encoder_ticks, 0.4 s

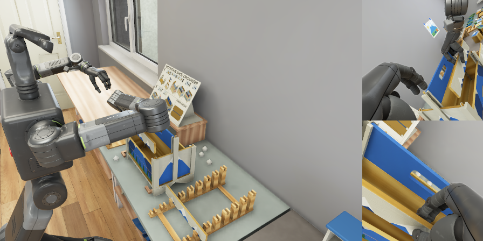R joints 100 13 -101 113 59 -86 104, 408 39 1063, 0 0 -100, 100 1 0, 3, tips 15 37 123, 23 55 125, 7 55 124, -9 40 60, -20 38 55. L joints 109 103 -99 111 145 -61 -62, 336 356 1184, 25 -43 -87, -43 75 -50, 60, tips 15 -9 124, 24 -84 125, 6 -84 125, -10 -40 66, -21 -39 60. Torso joints 385. Base. Camera -2 -944 1719, 48 73 -49, 85 -53 4
3185,2193,901,3335,2720,1075,3229,3,15,37,123,23,55,125,7,55,124,-9,40,60,-20,38,55,3293,3223,926,3316,3698,1352,1344,60,15,-9,124,24,-84,125,6,-84,125,-10,-40,66,-21,-39,60,385,0,0,2048

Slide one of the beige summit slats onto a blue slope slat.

3178,2175,891,3326,2711,1081,3246,0,18,59,113,21,44,120,6,45,119,-10,40,59,-19,37,55,3292,3223,925,3317,3698,1353,1343,59,15,-10,124,24,-84,125,6,-84,125,-10,-40,66,-21,-38,59,385,0,0,2048
